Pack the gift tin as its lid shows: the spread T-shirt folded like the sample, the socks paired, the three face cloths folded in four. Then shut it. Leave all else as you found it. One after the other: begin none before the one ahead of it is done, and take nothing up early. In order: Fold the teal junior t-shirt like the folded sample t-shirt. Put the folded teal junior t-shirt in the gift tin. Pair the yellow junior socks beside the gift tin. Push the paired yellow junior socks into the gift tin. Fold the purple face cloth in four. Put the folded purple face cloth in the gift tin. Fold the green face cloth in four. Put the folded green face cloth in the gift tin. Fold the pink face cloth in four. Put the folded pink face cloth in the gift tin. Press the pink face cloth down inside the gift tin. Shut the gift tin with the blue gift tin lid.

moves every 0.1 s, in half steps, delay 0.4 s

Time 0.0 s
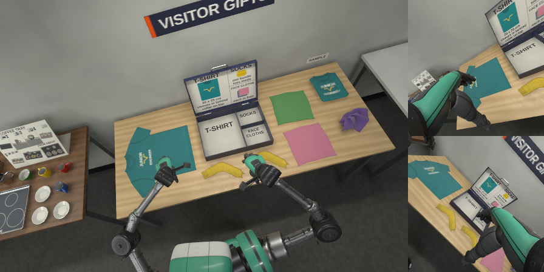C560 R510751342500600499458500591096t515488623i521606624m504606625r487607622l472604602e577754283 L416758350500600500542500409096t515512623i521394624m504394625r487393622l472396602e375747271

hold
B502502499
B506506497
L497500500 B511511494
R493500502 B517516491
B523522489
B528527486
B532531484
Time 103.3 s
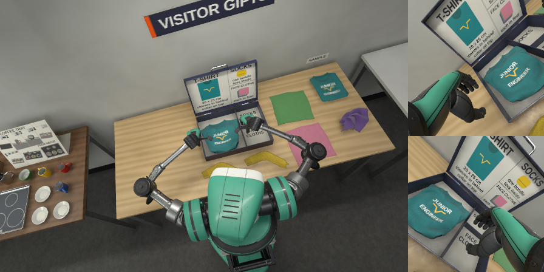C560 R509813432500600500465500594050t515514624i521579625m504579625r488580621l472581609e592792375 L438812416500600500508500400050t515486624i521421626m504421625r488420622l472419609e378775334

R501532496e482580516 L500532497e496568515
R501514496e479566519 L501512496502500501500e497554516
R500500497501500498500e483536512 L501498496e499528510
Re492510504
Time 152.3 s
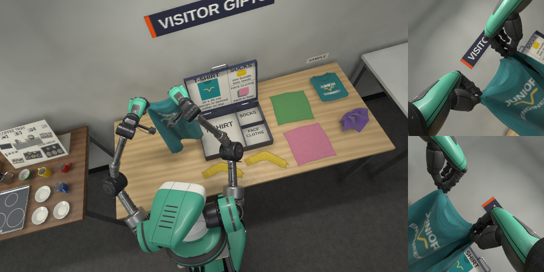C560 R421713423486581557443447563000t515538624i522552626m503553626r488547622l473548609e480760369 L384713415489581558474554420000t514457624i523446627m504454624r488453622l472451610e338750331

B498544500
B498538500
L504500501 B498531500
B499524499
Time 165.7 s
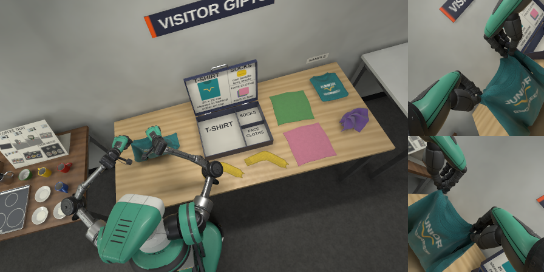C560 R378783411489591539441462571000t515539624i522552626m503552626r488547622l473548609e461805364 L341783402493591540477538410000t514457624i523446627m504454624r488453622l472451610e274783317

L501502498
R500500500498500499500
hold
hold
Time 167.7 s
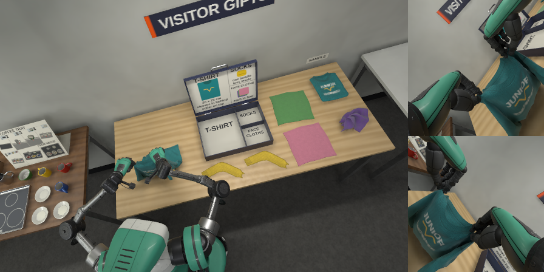C560 R384788381490593535440467572000t515539624i522552626m503552626r488547622l473548609e468806337 L347787373493593536478534408000t514457624i523446627m504454624r488453622l472451610e281784288

hold
hold
hold
hold
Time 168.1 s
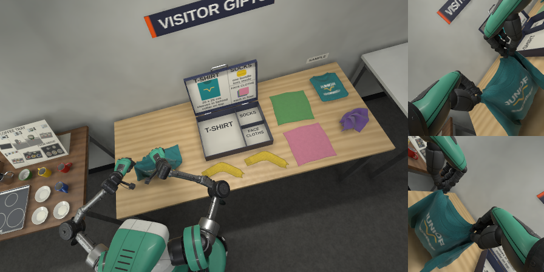C560 R384787380490593535440466572000t515539624i522552626m503552626r488547622l473548609e468806337 L348787371493593537478534409000t514457624i523446627m504454624r488453622l472451610e281784288

hold
L500500500
hold
hold
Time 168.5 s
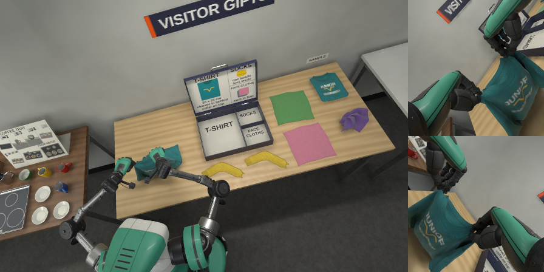C560 R384787380490593535440466572000t515539624i522552626m503552626r488547622l473548609e468806337 L347787372493593536478534409000t514457624i523446627m504454624r488453622l472451610e281784288

hold
hold
hold
hold
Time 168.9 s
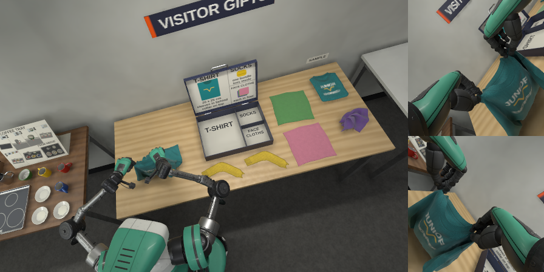C560 R384787380490593535440466572000t515539624i522552626m503552626r488547622l473548609e468806337 L347787372493593536478534409000t514457624i523446627m504454624r488453622l472451610e281784288

hold
hold
hold
hold
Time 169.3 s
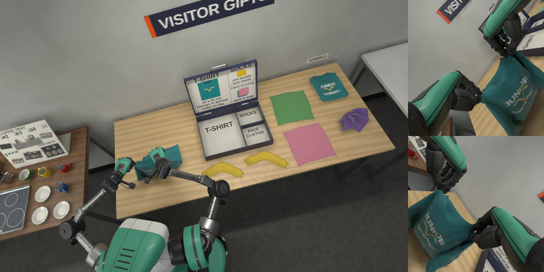C560 R384787380490593535440466572000t515539624i522552626m503552626r488547622l473548609e468806337 L347787372493593536478534409000t514457624i523446627m504454624r488453622l472451610e281784288

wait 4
R501506496 L501506496
R501514493497500500500 L501514493497500500500
R503522490496500499500 L502522491496500499500
R503528487494500498500 L502528488494500498500
R503534484494500498500 L503534484493500499500
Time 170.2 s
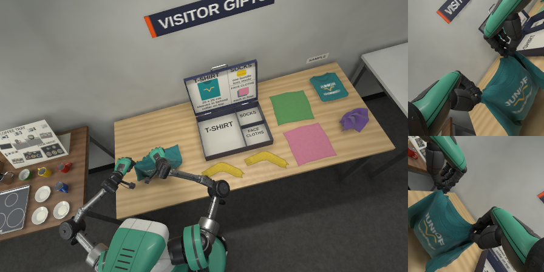C560 R384787380490593535440466572000t515539624i522552626m503552626r488547622l473548609e468806337 L347787372493593536478534409000t514457624i523446627m504454624r488453622l472451610e280784288

R504538483494500498500 L504538483493500499500
R505538481493502499500 L504538483493500499500
R505538481491502498500 L505540481491502498500
R503538481491500498500 L505538481491502498500
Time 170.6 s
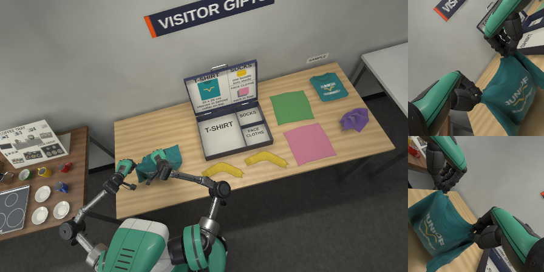C560 R385792378491594532439469573000t515539624i522552626m503552626r488547622l473548609e470809336 L348792370494594533478531408000t514457624i523446627m504454624r488453622l472451610e279787287

R503540481493500496500 L503538481494500498500
R505540481493500496500 L503538481494500498500
R505538481493500499500 L505540481491500498500
R504538480493500499500 L505538481491500498500e494508492
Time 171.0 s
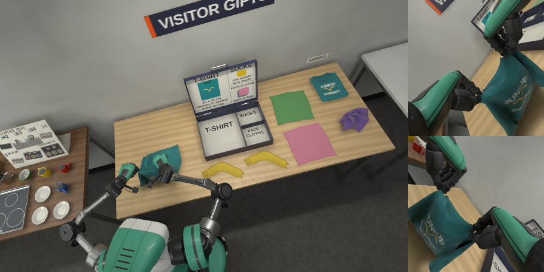C560 R386801374492596527440473575000t515539624i522552626m503552626r488547622l473548609e472813334 L349801366495596528478526406000t514457624i523446627m504454624r488453622l472451610e278790285

R504538480491500498500 L504538480493500499500e493506489
R504538480493500496500 L504538480493502499500e493508489
R505536478494500498500 L505538478493502499500
R505538478493500499500 L505538478493500499500
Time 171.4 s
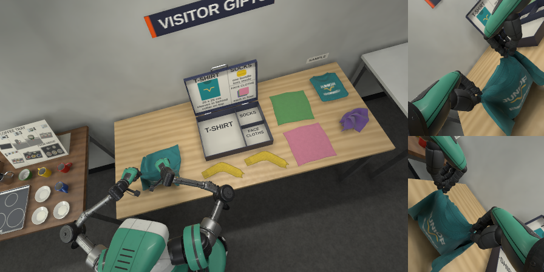C560 R387809370493597522439478576000t515539624i522552626m503552626r488547622l473548609e475817332 L350809361497597523478522405000t514457624i523446627m504454624r488453622l472451610e277792284

R505536478493500499500 L504536480493500499500
R505538478493500499500 L504536480493500496500
R505536478494500498500 L505536478494500498500
R505536478493500496500 L504538477493500499500
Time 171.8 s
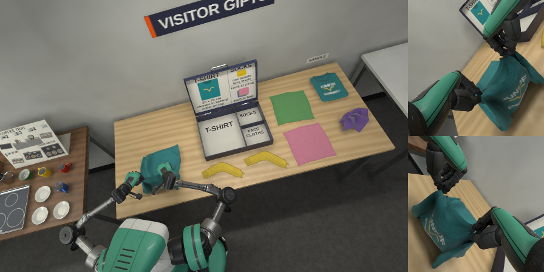C560 R388817365495598518439483577000t515539624i522552626m503552626r488547622l473548609e478821329 L351818357497598518478517404000t514457624i523446627m504454624r488453622l472451610e275795282

R505538478493500496500 L506538477493500499500
R505538478493500499500 L505536478493500499500
R504538477493500499500 L505536478493500499500
R504536477493500499500 L505536478493500499500
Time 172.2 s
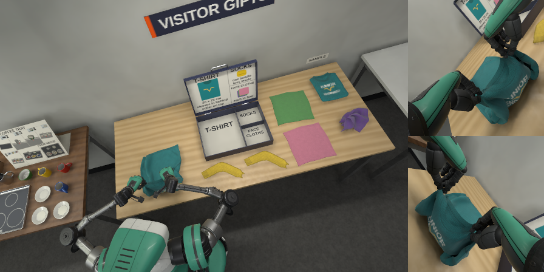C560 R389825360496599513439487578000t515539624i522552626m503552626r488547622l473548609e480824326 L352826352499599514478513403000t514457624i523446627m504454624r488453622l472451610e274798280

R505536478494500498500 L505538478494500498500
R505538478494500498500 L504536477494500498500
R505538478494500498500e517506486 L504536477494500498500e495506491
R505536475493500499500 L506538477493500499500
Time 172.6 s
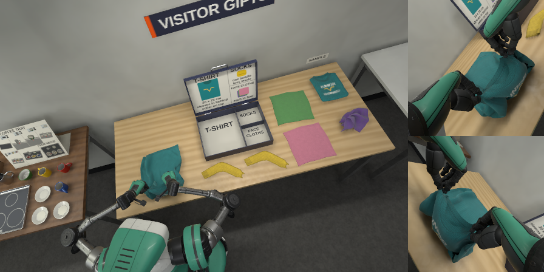C560 R390834356497600508439492579000t515539624i522552626m503552626r488547622l473548609e483827323 L353834347499600508478508403000t514457624i523446627m504454624r488453622l472451610e274800278

R506536477493500499500 L505538478493500499500
R505538478 L505538478
R504538483498500499500 L504536480
R503534484503500500500 L503534484503500500500
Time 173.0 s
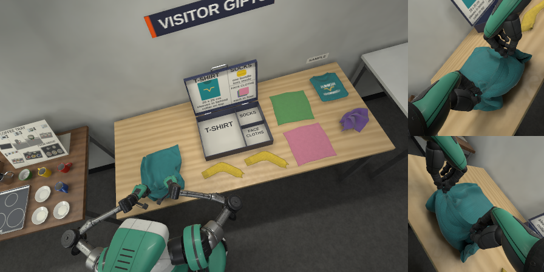C560 R391842351498600503439496579000t515539624i522552626m503552626r488547622l473548609e486829319 L354842342501600504478504402000t514457624i523446627m504454624r488453622l472451610e273803276

R503528487507500501500 L502528488507500501500
R503522490507500501500 L503520490507500501500
R502514494506500502500 L504514493506500502500
R501508496
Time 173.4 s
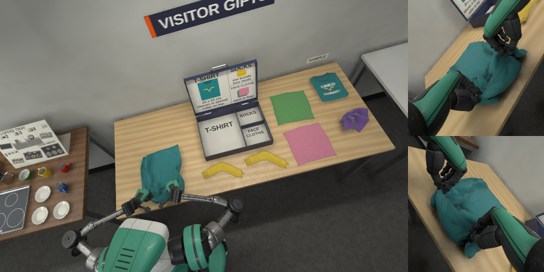C560 R392850346498600501439498579000t515539624i522552626m503552626r488547622l473548609e489831316 L355850338501600502478502402000t514457624i523446627m504454624r488453622l472451610e272806274

hold
hold
hold
hold
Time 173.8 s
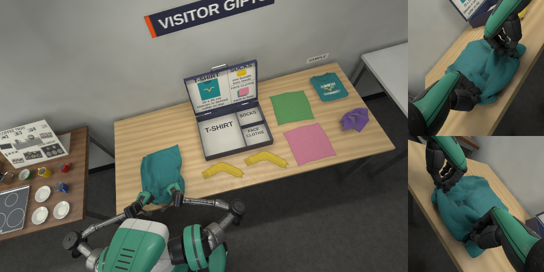C560 R393854345497600505439494579000t515539624i522552626m503552626r488547622l473548609e491832313 L355854336500600506478506403000t514457624i523446627m504454624r488453622l472451610e272808273

R502502501 L500500500
L500502500
hold
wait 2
Rt504527488i497483493m501492496r499502500l499502500 Lt505475488i496520492m500503498r500498500l500498500
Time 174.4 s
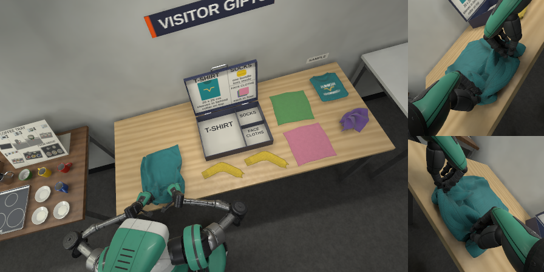C560 R393854345497600505439494579000t515539624i522552626m503552626r488547622l473548609e491831313 L355854337500600506478506403000t514457624i523446627m504454624r488453622l472451610e272808273

R501498498t502511495i499500499m501502498r499510501l498510501 L500498497t503492496i498506497m500494500r499490501l499493500
R501498496t500492500i498512500m501511500r499519500l498517501 L501498496t501513501i499491499m500483502r499481500l499482501
R501498496t500484501i497517500m501515500r500519500l500517500 L501498496t501518501i498485500m500481502r500484500l500481500
Rt500481502i498516500m500514500 L501498496t502520501i498483499m500488500r501492499l501487499
R500498497t500489500i499509499r501506500l501507499 Lt501511500i499490499m500492500r501493500l501493499
R501498496t500497500m500503500l501505499 L500498497t500504500m500495500
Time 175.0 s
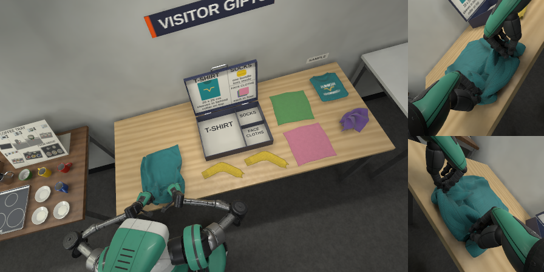C560 R393854345497600505439494579000t515541623i524553626m504555625r487553622l471554610e492831312 L355854336500600506478506403000t513458623i523446627m504451624r487447622l472446610e272808273

R501498496 L501498496t500499500r500496500
R501498496 L501496496t500499500i500501500
R501498496
R501498496 L501498496
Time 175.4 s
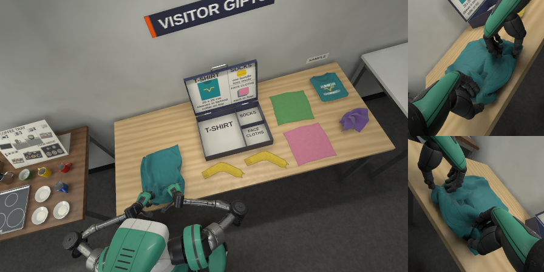C560 R393854344497600505439494579031t515524624i521569625m504570625r487569622l472570609e492831312 L356854336500600506478506403030t515476624i521430626m504433625r488432622l472429609e272808273

R500498497 L501498496
R500498497
hold
hold
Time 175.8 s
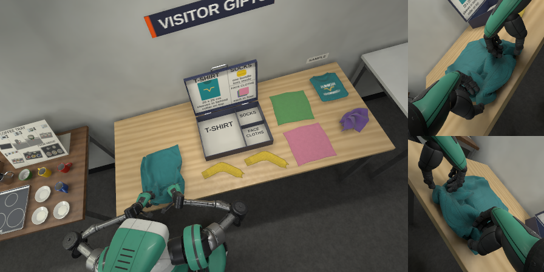C560 R393853343497600505439494579031t515524625i521570625m504570625r488570622l472572609e492831312 L356853335500600506478506403030t515476624i521431625m504431625r488430622l472428609e272808273

hold
R501486496t500495500i500505501m500505500r500506500l500505500 L501486496498500499500t500506500i500494500m500494500r500494500l500494500
R501472493497500497500t500489500i500510501m500511500r500510500l500510500 L502472491496500499500t500511500i500489500m500489500r500489500l500489500
R502456491494500498500i500509500r500510500 L502456491496500499500i500490500
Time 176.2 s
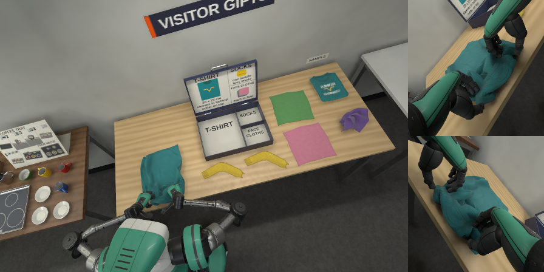C560 R393853343497600505439494579031t515524625i521570625m504570625r488570622l472572609e492831312 L356853334500600506478506403030t515476624i521431625m504431625r488430622l472428609e272808273

R501444493491500498500 L501448493493500499500e501470508
R503436497493502499500l500502500 L498438496493498499500e499466510
R506434502496504499500 L494434501493496499500e499468510
R511434512497504497500 L485434506497496500500
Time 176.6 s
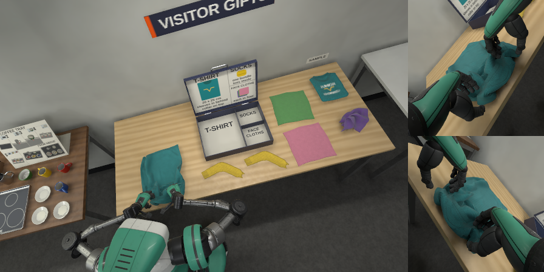C560 R393848341498600503439496579048t515515625i521578626m504579626r488579622l472581609e490830315 L356848333501600504478504402048t515484624i521422626m504421625r488421622l472419609e272806273

R518432523498506499500 L474432512499496502500
R526434532500506500500 L462436518499494502500
R532438537501506498500 L455438523499494502500
R534440541501506498500 L451440524502494501500
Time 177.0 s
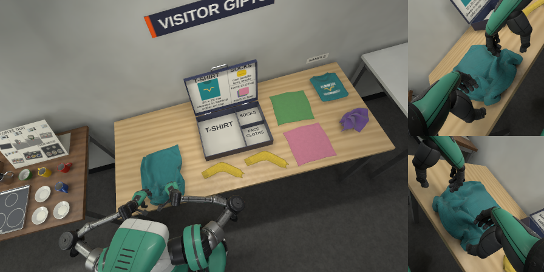C560 R395835342499600500441500580052t515513625i521580625m504580625r488581622l472583609e486826321 L355834333501600500480501402052t515487624i521420625m504420625r488419622l472417609e272799274

R534442544500506500500e514456509 L451444527502494501500
R531446544500506500500e520448507 L454448527500492500500
R528448544500508500500e512456507 L457448527499492502500
R527450546500508500500 L457450529502492501500
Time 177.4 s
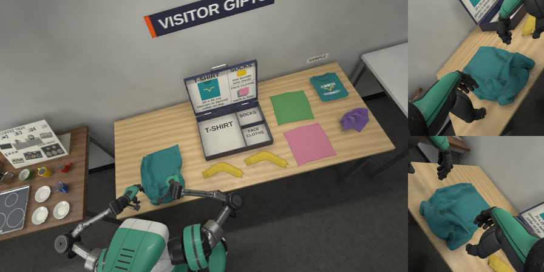C560 R401821350500600500444500583052t515513625i521580625m504580625r488581622l472583609e486821324 L346821337501600500485500401052t515487624i521420625m504420625r488419622l472417609e270794271

R527452546500508500500 L457452532502492501500
R526454547501508498500e502464507 L455454535500492500500
R525454552500508500500e505458507 L456454537500492500500
R526456556502510501500 L455456538500492500500e505482509
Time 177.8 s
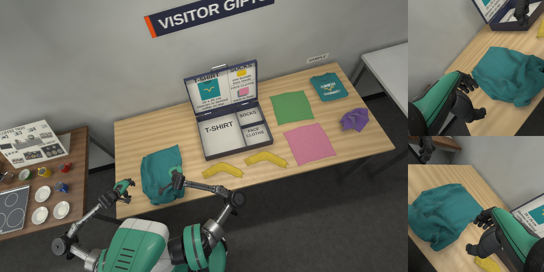C560 R407810359500600500449500586052t515513625i521580625m504580625r488581622l472583609e488812326 L336810343500600500490500400052t515487624i521420625m504420625r488419622l472417609e270791270

R526460556502510501500 L453460541502492501500
R527460559502508501500 L450460544502492501500
R525464560500508500500 L453464544500492500500
R522468555501508498500 L458468541500492500500
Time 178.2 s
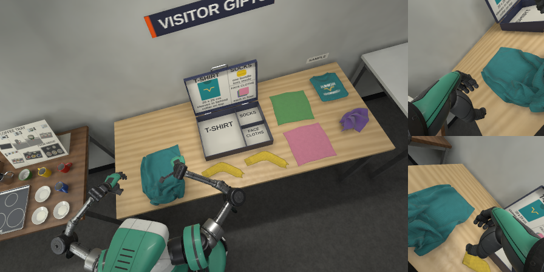C560 R413801370500600500454500589052t515513625i521580625m504580625r488581622l472583609e488805327 L327801351500600500496500400052t515487624i521420625m504420625r488419622l472417609e271788272

R517474545501506498500 L465476536502494501500
R513482534 L473482527502494501500
R511488525502504501500 L480486517
R505494512 L489492509
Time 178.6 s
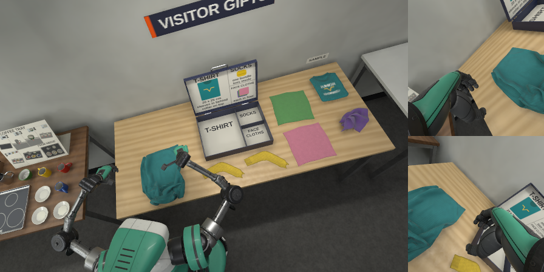C560 R418793383500600499459501591052t515513625i521580625m504580625r488581622l472583609e485800330 L317793360501600500502500400052t515487624i521420625m504420625r488419622l472417609e273786276

hold
hold
hold
R496506505 L503508505
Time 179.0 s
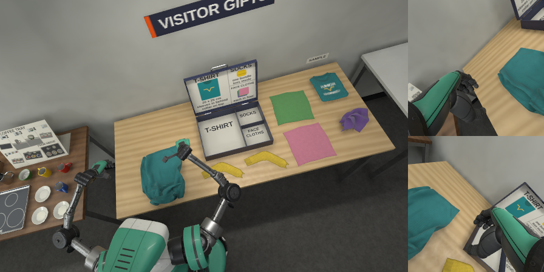C560 R420791389500600500462500592052t515513625i521580625m504580625r488581622l472583609e483799331 L312791365500600500504500400052t515487624i521420625m504420625r488419622l472417609e274785278

R490516512 L506518515500502500500
R482530519 L508528525
R477538525 L508536530500504500500
R471546528500502500500 L512546536500506500500
R469550531 L514550540500506500500
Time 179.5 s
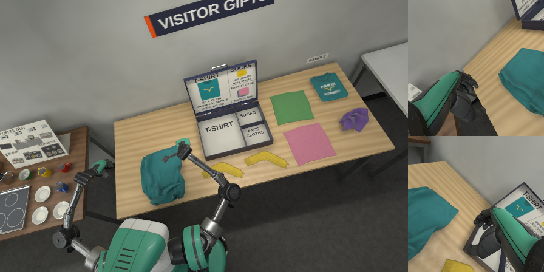C560 R419792389500600500462500592052t515513625i521580625m504580625r488581622l472583609e482799332 L313792366500600500504500400052t515487624i521420625m504420625r488419622l472417609e274786279

R467550533 L514552540500504500500e508512515
R467552533500502500500 L514550540503504500500
R470550533 L513550537503506500500
R469552531 L513552537500506500500
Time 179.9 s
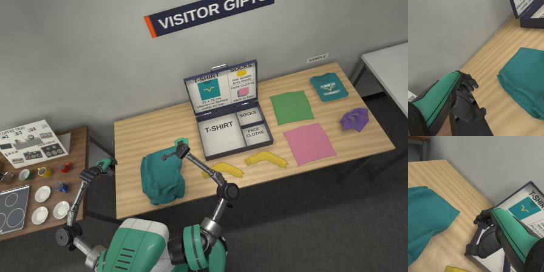C560 R414800395500600500463500593052t515513625i521580625m504580625r488581622l472583609e479803333 L315800372500600500500500400052t515487624i521420625m504420625r488419622l472417609e276789283

R470552533 L513552537500506500500
R470552533503502500500 L515552538500506500500
R472552531 L515552536500506500500
R470552530500502500500 L515550536503504500500
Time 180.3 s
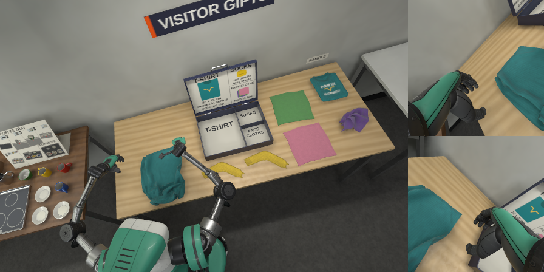C560 R407811402500600499463501593052t515513625i521580625m504580625r488581622l472583609e474807335 L318811381500600500496500400052t515487624i521420625m504420625r488419622l472417609e279792287

R469552531500502500500 L513552534503504500500
R467552533e471508507 L515552536
R465552536502504501500 L518552538500504500500
R465550539502506501500 L519550539
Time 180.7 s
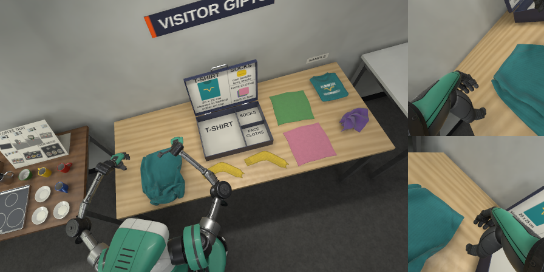C560 R401823408500600500464500593052t515513625i521580625m504580625r488581622l472583609e468810336 L320822389500600499492499400052t515487624i521420625m504420625r488419622l472417609e283796292

R464552537 L518550538500502500500
R465552536502504501500 L516550534503502500500e526512522
R474552528502504501500 L512554526503504500500
R482554519501504498500 L509554518
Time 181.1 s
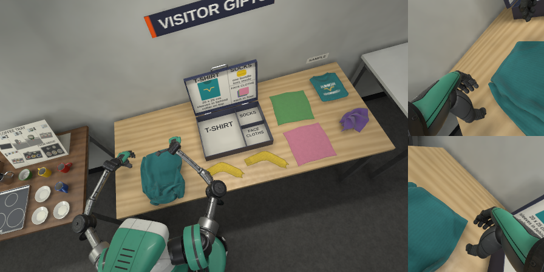C560 R393834416500600500466500594052t515513625i521580625m504580625r488581622l472583609e460812338 L324834397500600500489500401052t515487624i521420625m504420625r488419622l472417609e288801297

R492552509501504498500 L505550509
R497544503502502501500 L503544503
R500534500 L501534498
R501526498 L501526498
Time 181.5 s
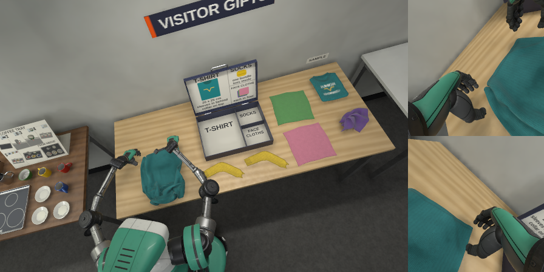C560 R387845423500600500469500595052t515513625i521580625m504580625r488581622l472583609e452814338 L327845403500600500487500401052t515487624i521420625m504420625r488419622l472417609e293804301

R500512500 L500512500
hold
hold
hold
